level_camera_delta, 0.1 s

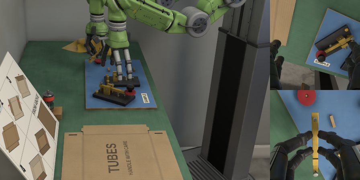R -138 612 1643, -1 100 0, 97 1 -23, 6, tips 18 -10 146, 18 12 147, -18 11 146, -18 -11 146. L -39 539 1290, 0 100 0, -45 0 89, 126, tips 18 74 147, 18 -74 147, -18 -74 147, -18 74 147. Base. Camera 705, 2 43 90, 100 -5 0

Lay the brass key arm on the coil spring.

R540500466500540500494t500522488i500468481m500470483r500529483 L500500500500500500500 B500500500
